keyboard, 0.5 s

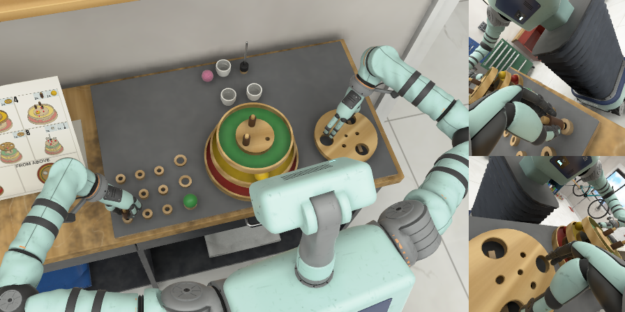R 343 1160 681, 0 100 0, -71 0 -70, 78, tips 13 -6 104, 18 85 106, 4 85 105. L -205 1168 425, 0 100 0, -100 0 2, 12, tips 13 -26 104, 20 -50 105, 5 -51 105. Base. Camera 1226, 4 89 45, 100 -5 0

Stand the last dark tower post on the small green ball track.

L> d61 r58 w7 x12
